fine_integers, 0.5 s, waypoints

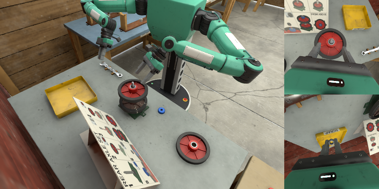R 550 -229 164, 62 10 -78, 12 97 23, 18. L 606 123 226, 56 -36 -75, -54 -84 0, 73. Base. Camera 1113 488 764, -56 -39 -73, -59 81 2
55005,-22861,16351,2541,24655,2331,1810,60596,12307,22553,26530,-7721,10060,7255,0,0,0

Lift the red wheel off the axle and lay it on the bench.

55007,-22843,16356,2543,24653,2334,11,64146,10144,16621,26500,-7697,10074,7255,3,2,-3
